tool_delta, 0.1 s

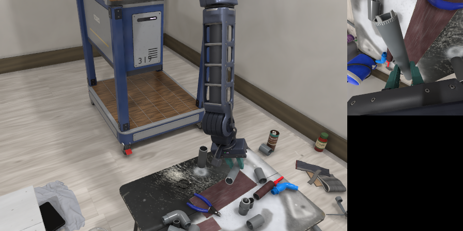R 252 734 763, 42 90 12, -87 36 34, 25. Camera 1118, 2 57 82, 100 -4 0

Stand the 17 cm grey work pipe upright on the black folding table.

R495515462510513473490
